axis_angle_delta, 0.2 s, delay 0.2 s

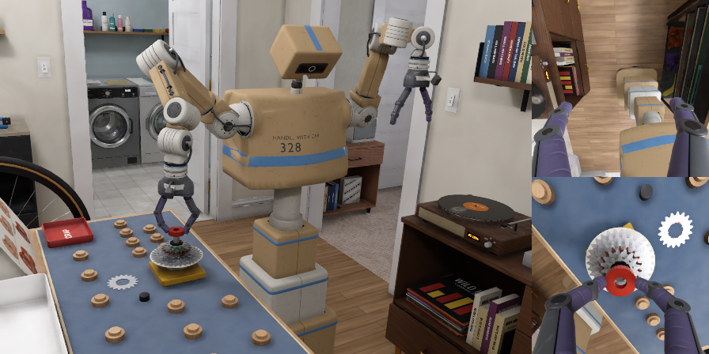R 266 -520 1002, 1 0 -100, -56 -83 0, 34, tips 0 -26 146, 0 25 147. L 361 193 1274, 0 0 -100, 0 -100 0, 126, tips 0 75 146, 0 -74 147. Base. Camera 1430 -945 1540, -82 49 -30, 50 87 5

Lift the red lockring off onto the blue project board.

right position: 3.7 0.4 1.3; rotation: 0.00 0.02 -1.00 24.3; gripper: 2.0; thumb: 0.0 1.1 -0.3; index: 0.0 -1.6 -0.5
left position: 0.0 0.0 0.0; rotation: -1.00 -0.06 0.06 0.1
base: 0.0 0.0 0.0
